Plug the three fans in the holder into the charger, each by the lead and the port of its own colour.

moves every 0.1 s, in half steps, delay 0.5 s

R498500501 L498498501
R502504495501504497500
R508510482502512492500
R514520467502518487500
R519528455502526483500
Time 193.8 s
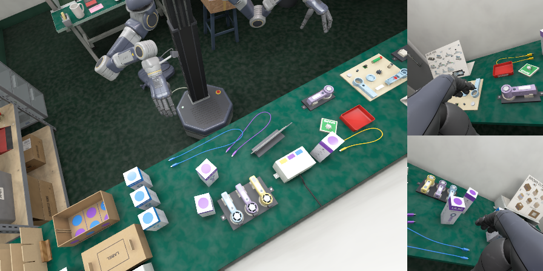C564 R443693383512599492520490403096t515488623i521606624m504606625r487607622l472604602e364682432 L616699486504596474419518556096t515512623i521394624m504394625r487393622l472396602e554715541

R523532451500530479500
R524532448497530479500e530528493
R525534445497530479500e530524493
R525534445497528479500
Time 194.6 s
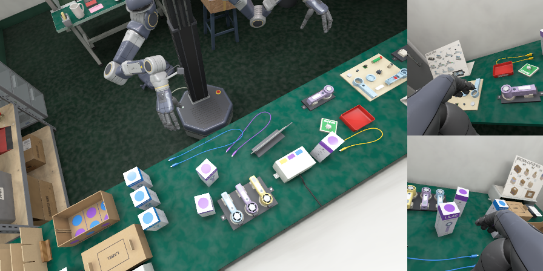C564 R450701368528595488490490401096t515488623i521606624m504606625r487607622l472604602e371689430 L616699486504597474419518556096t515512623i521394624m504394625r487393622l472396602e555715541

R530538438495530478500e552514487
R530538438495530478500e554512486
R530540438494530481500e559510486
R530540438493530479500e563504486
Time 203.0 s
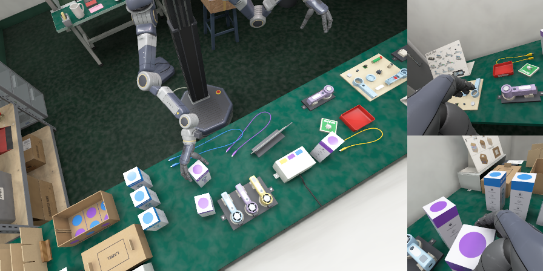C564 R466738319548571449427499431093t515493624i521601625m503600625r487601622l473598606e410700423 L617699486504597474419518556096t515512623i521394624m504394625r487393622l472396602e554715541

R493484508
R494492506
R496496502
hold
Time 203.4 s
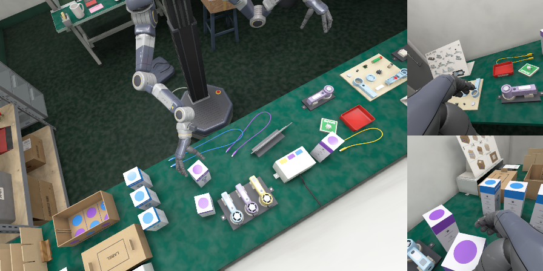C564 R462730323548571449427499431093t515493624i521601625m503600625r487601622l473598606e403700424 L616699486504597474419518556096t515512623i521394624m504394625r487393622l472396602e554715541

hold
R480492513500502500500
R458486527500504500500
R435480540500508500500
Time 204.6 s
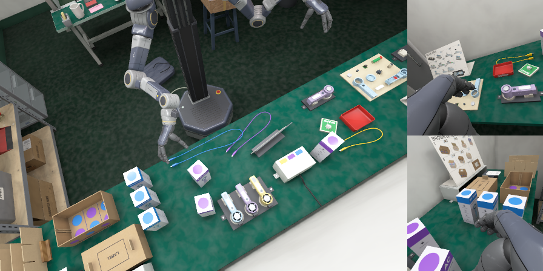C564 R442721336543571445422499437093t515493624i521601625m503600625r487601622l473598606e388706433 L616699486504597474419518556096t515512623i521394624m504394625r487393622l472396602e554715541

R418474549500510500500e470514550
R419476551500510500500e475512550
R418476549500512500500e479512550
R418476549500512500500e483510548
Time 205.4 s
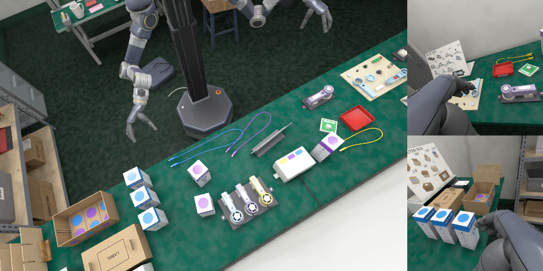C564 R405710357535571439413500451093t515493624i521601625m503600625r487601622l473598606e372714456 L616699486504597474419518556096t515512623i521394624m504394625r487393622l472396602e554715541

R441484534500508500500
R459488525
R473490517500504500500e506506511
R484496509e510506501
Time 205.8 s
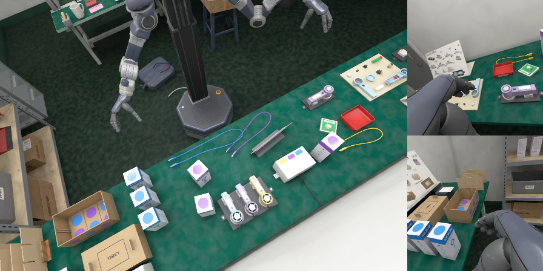C564 R387705368529571436409500458093t515493624i521601625m503600625r487601622l473598606e368717467 L616699486504597474419518556096t515512623i521394624m504394625r487393622l472396602e555715541

hold
hold
R499498503
hold
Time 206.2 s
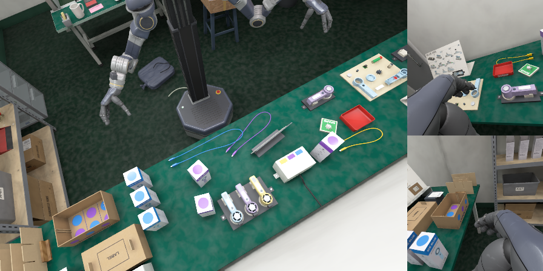C564 R376702375526571434407500463093t515493624i521601625m503600625r487601622l473598606e367717474 L616699486504597474419518556096t515512623i521394624m504394625r487393622l472396602e555715541

B504497500
B511492500
B519486500
B527480500
B534475500
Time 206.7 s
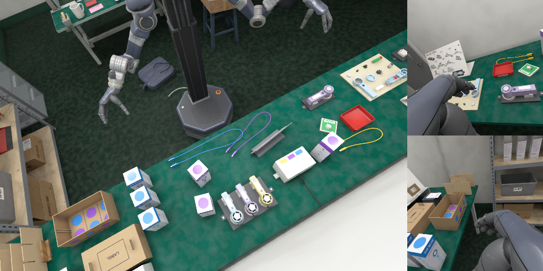C564 R375701375526571434407500464093t515493624i521601625m503600625r487601622l473598606e368718475 L616699486504597474419518556096t515512623i521394624m504394625r487393622l472396602e554715541

B539471500
B544467500
B548464501
B551462501
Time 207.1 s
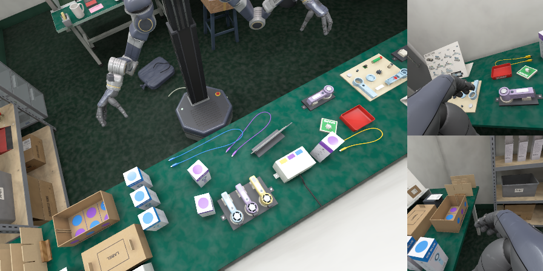C564 R373701369525571434407500464093t515493624i521601625m503600625r487601622l473598606e367718469 L615699480504596474419518556096t515512623i521394624m504394625r487393622l472396602e553715536

B553461500
B554460500
B554461500
B552462500
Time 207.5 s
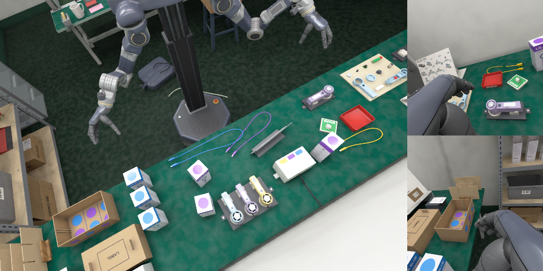C564 R368701347525571434407500464093t515493624i521601625m503600625r487601622l473598606e362718449 L609699457504596474419518556096t515512623i521394624m504394625r487393622l472396602e548715515

B550464500
B546466501
B541470501
B535474500
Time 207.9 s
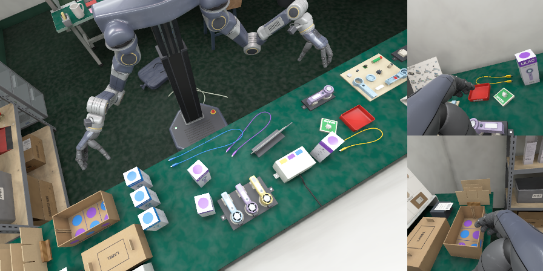C564 R361701317526571434407500464093t515493624i521601625m503600625r487601622l473598606e355718420 L603699428504597474419518556096t515512623i521394624m504394625r487393622l472396602e542715487

B528479500
B521484500
B514490500
B506495500
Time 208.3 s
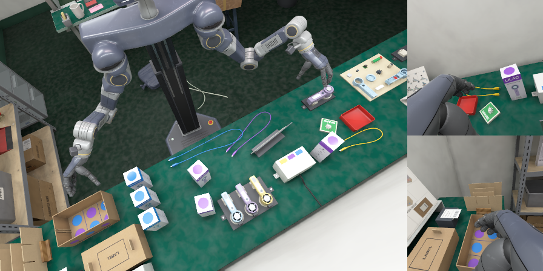C564 R355702291526571434407500463093t515493624i521601625m503600625r487601622l473598606e349718394 L597699402504597474419518556096t515512623i521394624m504394625r487393622l472396602e535715460

hold
hold
hold
hold
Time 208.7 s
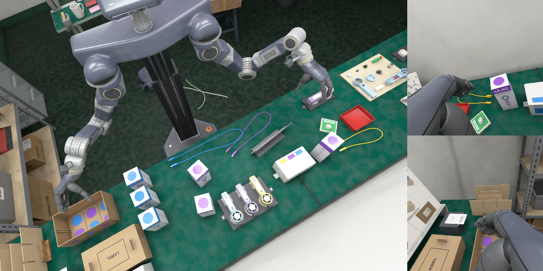C564 R352702277526571434407500463093t515493624i521601625m503601625r487601622l473598606e345718378 L593699388504597474419518556096t515512623i521394624m504394625r487393622l472396602e531715445

hold
hold
hold
hold
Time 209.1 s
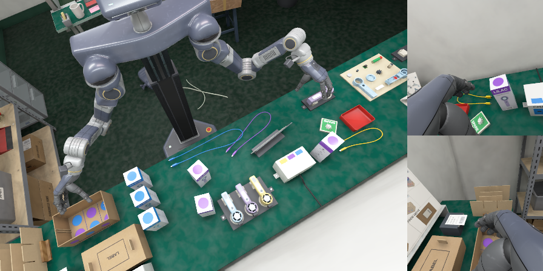C564 R352701277526571434407500464093t515493624i521601625m503600625r487601622l473598606e345718376 L593699389504596474419518556096t515512623i521394624m504394625r487393622l472396602e531715443

hold
L490518494500502504500t500498501i500502501m500502500r500503500l500502501
L478538485501506511500t500490501i500510501m500511500r500511500l500508504
L467554473502510517500t500489501i500511501m500512500r500512500l500508504
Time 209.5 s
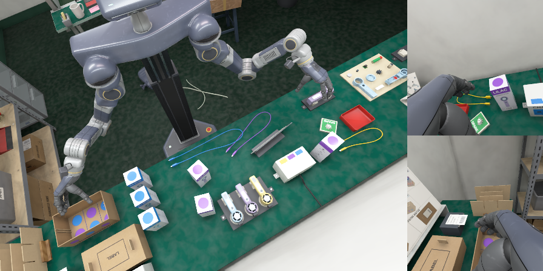C564 R352701276526571434407500463093t515493624i521601625m503600625r487601622l473598606e345718376 L593699388504597474419518556096t515512623i521394624m504394625r487393622l472396602e531715443

L458564461501512522500t500486500i500513500m500512500r500512500
L456566456503512526500t500488500i500511500m500512500r500512500l501505503
L455566454504514528500t500487500i500512500m500512500r500512500l501512503
L455566454504516528500t500486500i500512500m500512500r500512500l501512503
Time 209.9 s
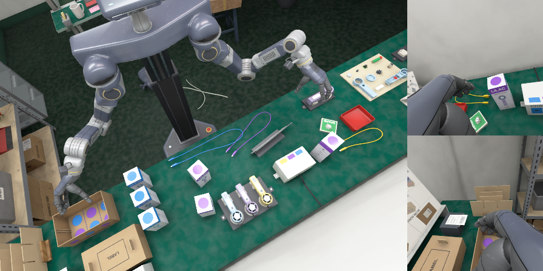C564 R352701277526571434407500464093t515493624i521601625m503600625r487601622l473598606e345718376 L591702387501597474419516557096t515511623i521396625m504395625r487395622l472397603e530716442

L454566457505516527500t500494500i500510500m500510500r500506500l500512501
L454568457508514527500t500497500i500505500m500505500r500505500l499506499e493506488
L455566459507514526500t500498500i500503500m500504500r500504500l499503498e496504489
L460556465505512522500t500497500l499499499
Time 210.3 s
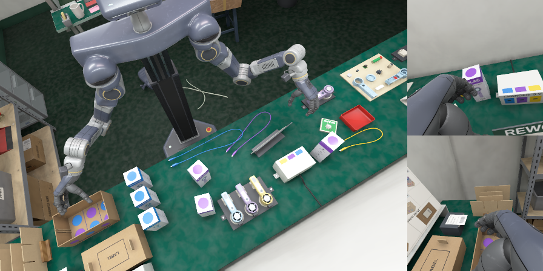C564 R352701276526571434407500464093t515493624i521601625m503600625r487601622l473598606e345718376 L582716378482596477423501564068t515494624i521412626m504411625r488411622l472405607e526720439

L467546473505508518500t500492499i500506499m500503499l500500499
L473534480502506512500t500498500i500501500m500501500
L480522488500504509500i500499500l500501500
L491510496m500499500
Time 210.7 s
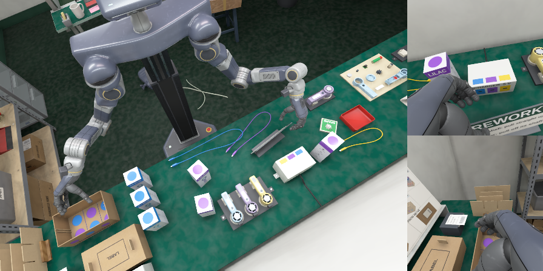C564 R352701276526571434407500463093t515493624i521601625m503600625r487601622l473598606e345718376 L571731368460590486433482572048t515486624i521423626m504422625r488420622l473421610e523722435

hold
L499498503t500501500
hold
hold
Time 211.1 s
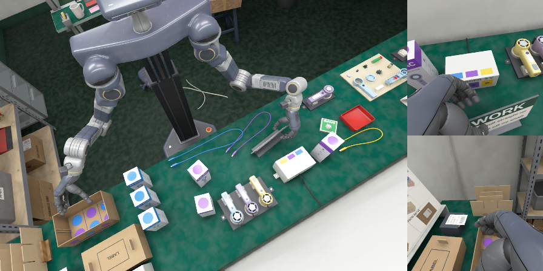C564 R352701276526571434407500463093t515493624i521601625m503600625r487601622l473598606e345718376 L563740363448585491441472576040t515480624i521426625m504425625r488423622l473422609e522723433

hold
L499498503
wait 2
L494508501
L488516500500502500500
L483524498
L480530497
L481530499
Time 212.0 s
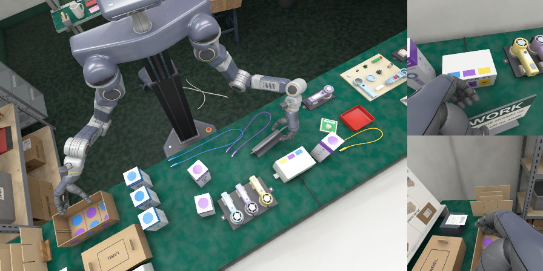C564 R352701276526571434407500463093t515493624i521601625m503600625r487601622l473598606e345718376 L563741362447584491441471576044t515482624i521424625m504424625r488423622l472422609e522723432

L484524500
L488516500
L492512502
L496506502
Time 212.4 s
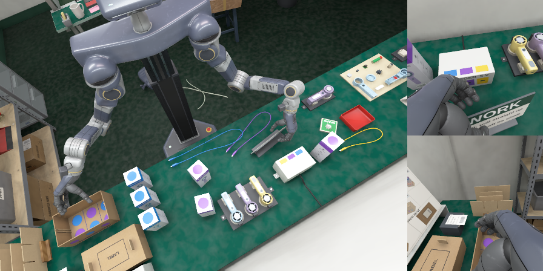C564 R352701277526571434407500463093t515493624i521601625m503600625r487601622l473598606e345718376 L561744362447584492442471576044t515482624i521424625m504424625r488423622l472422609e519725432

hold
hold
Lt500496500i500504500m500504500r500504500l500504500
Lt500495500i500505500r500505500l500505500
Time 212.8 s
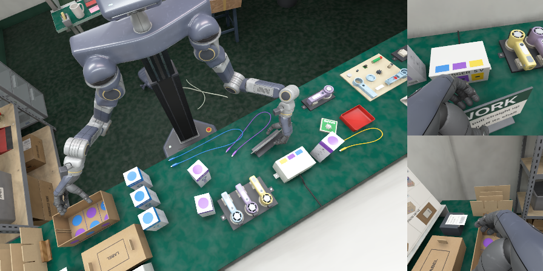C564 R352701276526571434407500464093t515493624i521601625m503600625r487601622l473598606e345718376 L557750361447584492442471576044t515482624i521424625m504424625r488423622l472422609e514727432

Li500505500m500504500r500505500l500505500
Lt500496500i500505500m500504500r500505500l500505500
Lt500496500i500505500m500504500r500505500l500505500
Lt500496500i500505500m500504500r500505500l500505500
Lt500496500i500505500m500504500r500505500l500505500
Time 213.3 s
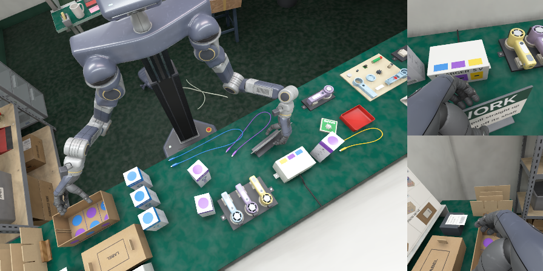C564 R352701276526571434407500463093t515493624i521601625m503600625r487601622l473598606e345718376 L557751361447584492442471576043t515482624i521425625m504424625r488424622l472422609e514727432

Lt500496500i500505500m500504500r500505500l500505500
Lt500496500i500505500m500504500r500505500l500505500
Lt500496500i500505500m500504500r500505500l500505500
Lt500496500i500505500m500504500r500505500l501505500
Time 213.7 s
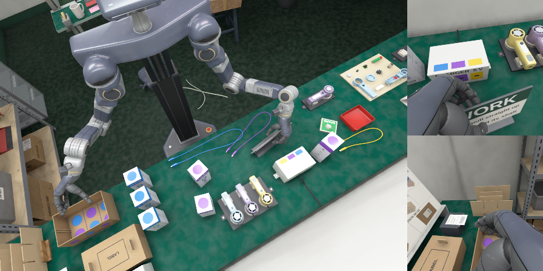C564 R352701276526571434407500463093t515493624i521601625m503600625r487601622l473598606e345718376 L557751361447584492442471576031t515476624i521431625m504430625r488431622l472429609e514727432

Lt500496500i500505500m500504500r500505500l501505500
Lt500495500i500505500m500504500r500505500l500505500
Lt500495500i500506500m500504500r500505500l500505500
Lt500495500i500506500m500504500r500506500l500505500
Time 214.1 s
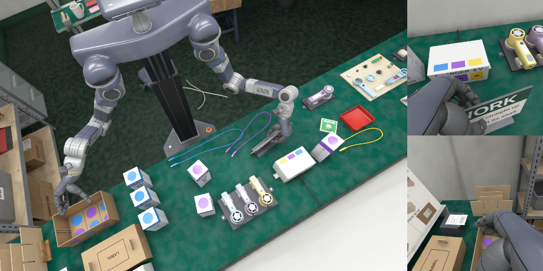C564 R352701276526571434407500463093t515493624i521601625m503600625r487601622l473598606e345718376 L557751361447584492442471576021t515472624i521437625m504435625r488437622l472435609e514727432

Lt500495500i500505500m500504501l500504500
Lm500504500
Lt500500499i500502499m500505500r500500499
Lt500496499i500504499m500501500r500502499l500503500
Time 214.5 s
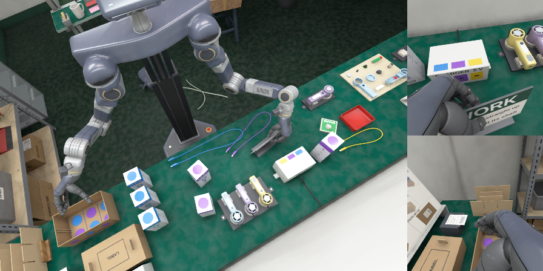C564 R352701276526571434407500463093t515493624i521601625m503600625r487601622l473598606e345718376 L557751361447584492442471576011t515467624i521443626m504440625r488443622l473441609e514727432

Lt500488496i499507497m500501499l500504500
Lt502479493i499509497m500502498
Lt502476491i499512495m500504497r501502499l501502499
Lr501503499l501502499
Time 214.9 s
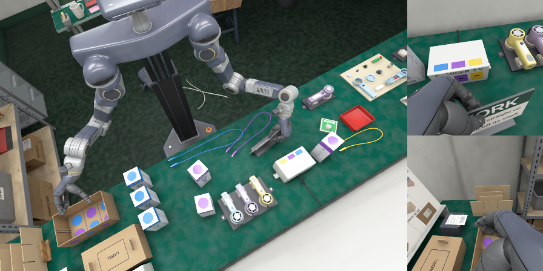C564 R352701277526571434407500463093t515493624i521601625m503601625r487601622l473598606e345718376 L557751361447584492442471576003t515464625i521448626m504444626r487447622l472447609e514727432

Lt502479492i498514495m500503499
Ll501501500
hold
Li500513495
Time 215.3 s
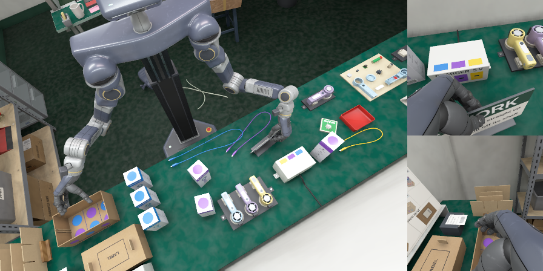C564 R352701276526571434407500463093t515493624i521601625m503600625r487601622l473598606e345718376 L557751361447584492442471576000t515463625i521449626m504447624r487448622l472449610e514727432

L499498503503500501500
L499484503
L499470507500500500500
L500472530
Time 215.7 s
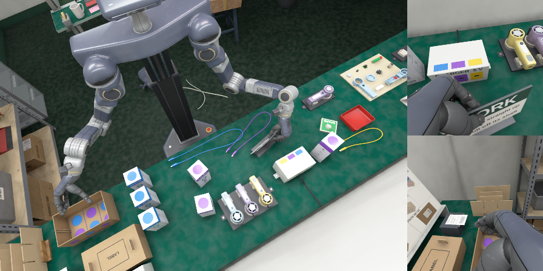C564 R352701276526571434407500463093t515493624i521601625m503600625r487601622l473598606e345718376 L557751361447584492442471576000t515462625i520449626m504448624r488449622l472450609e514727432

L499484557l499501500
L501492568
L502496570e479506520
L502500570e481504519
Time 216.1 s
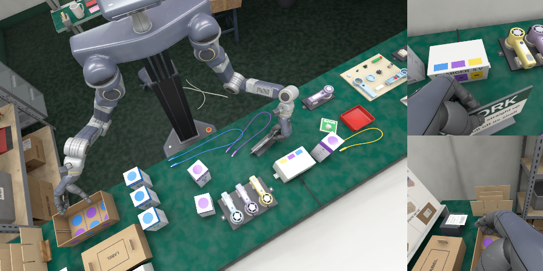C564 R352701276526571434407500463093t515493624i521601625m503600625r487601622l473598606e345718376 L557750362447584493442470576000t515463625i521449626m504448624r488449622l473450609e514727432

L501500568e481504515
L501498568
L501498568
L501498568
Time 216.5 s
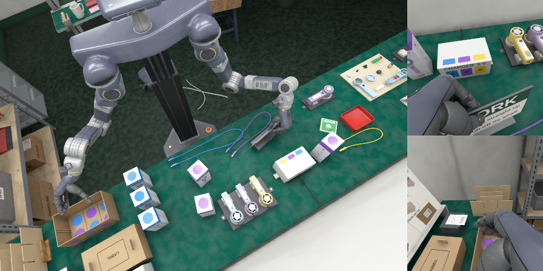C564 R352701277526571434407500463093t515493624i521601625m503600625r487601622l473598606e345718376 L557746371447584492442471576000t515463625i521449626m504448624r488449622l472451610e512728435

L503498569
L519498560
L538500552
L550500546
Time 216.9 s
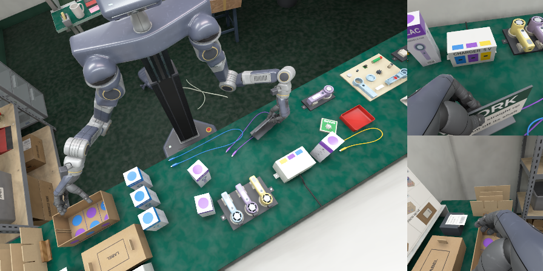C564 R352701277526571434407500463093t515493624i521601625m503600625r487601622l473598606e345718376 L557746386447584492442471576000t515463625i521449626m504448624r488449622l472451610e507729438

L555498543
L554498541
L554498541e542474527
L554498541
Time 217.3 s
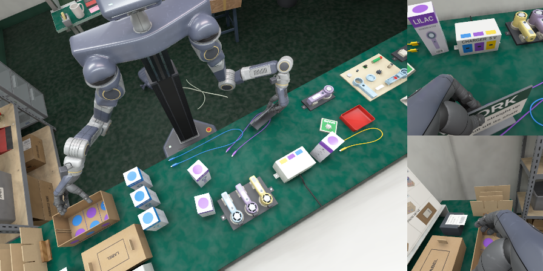C564 R352701277526571434407500463093t515493624i521601625m503600625r487601622l473598606e345718376 L559746401447584492442471576000t515463625i521449626m504448624r488449622l472451610e506729440

L553498539
L553498539
L551500539
L537510530
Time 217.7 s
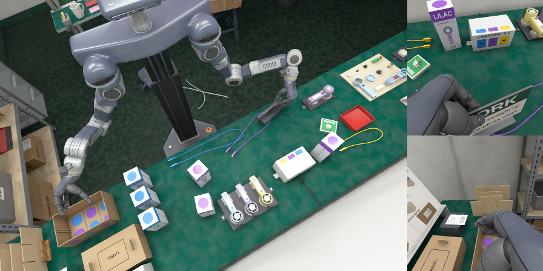C564 R352701276526571434407500463093t515493624i521601625m503600625r487601622l473598606e345718376 L571746410446584492442470576000t515463625i521449626m504448624r488449622l472451610e515724445

L522518520
L510520510
L503518505
L498510501
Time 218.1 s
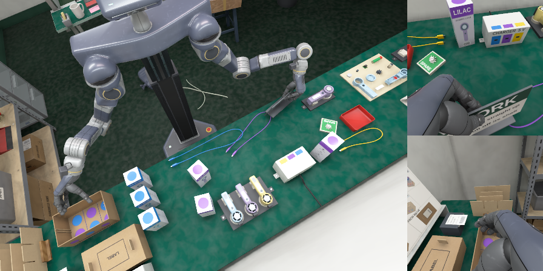C564 R352701277526571434407500463093t515493624i521601625m503600625r487601622l473598606e345718376 L583746419446584492442470576000t515463625i521449626m504448624r488449622l472451610e525718449

hold
L498498501
Lt503478491i499511495m500501499l501501499
Lt502483494i499509497r500502499
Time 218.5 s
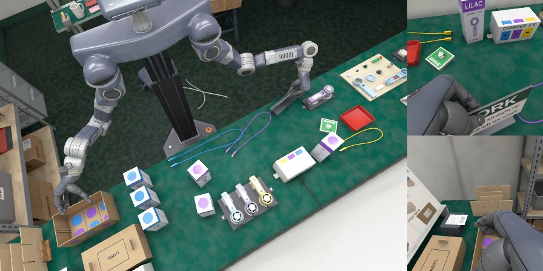C564 R352701277526571434407500463093t515493624i521601625m503600625r487601622l473598606e345718376 L590749423446584492442470576000t515463625i521449626m504448624r488449622l472451610e529714450

Lt500494498i499503499m500501500r500501500l500501500
Lt499501500i499500500m500499500r500499500l499499501
Lt499503500i500499500m500498500r500497500l499497501
Lt500503500i500497500m500496500r500496500l500496500
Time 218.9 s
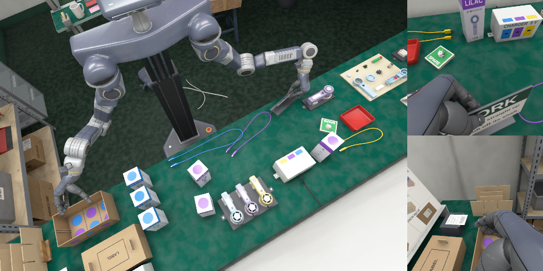C564 R352701277526571434407500463093t515493624i521601625m503600625r487601622l473598606e345718376 L590751423447584492442470576000t515463625i521449626m504448624r488449622l472451610e529714450

Lt500504500i500495501m500495500r500495500l500496500
Lt500510499i500486499m500488501r500487500l500486500
Lt500513499i500475499m500486501l500481500
Lt500508499i500481499r500489500l500485500
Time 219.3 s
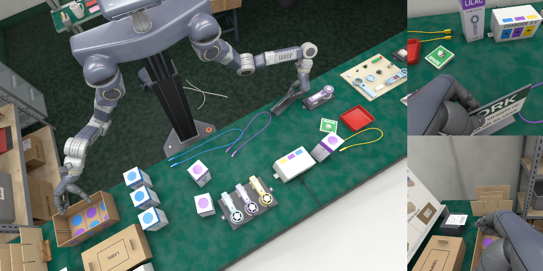C564 R352701277526571434407500463093t515493624i521601625m503600625r487601622l473598606e345718376 L590751423447584492442470576002t516464625i521448626m504447624r488449622l472451610e529714450

Lt500503500i500492499r500493500l501492499
Lt500499500l500496499
Li500503500
hold
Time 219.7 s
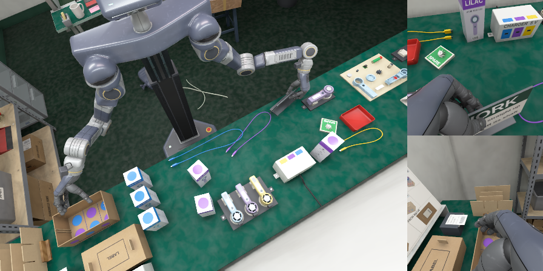C564 R352701277526571434407500463093t515493624i521601625m503600625r487601622l473598606e345718376 L590751423447584492442470576016t515471625i521442627m504439625r488439622l472441610e529714450

hold
L499498503
L506486503
L514472504
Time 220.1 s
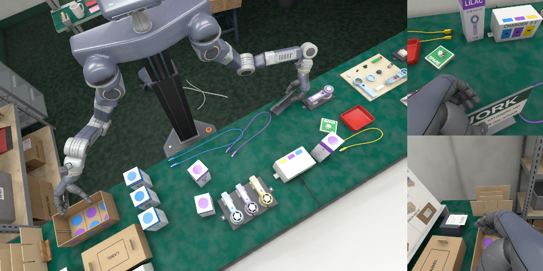C564 R352701277526571434407500463093t515493624i521601625m503600625r487601622l473598606e345718376 L590751423447584492442470576032t515477624i521429625m504430625r488430622l472428609e529714450

L518464504
L521464505
L518470504
L511478503
L504488503
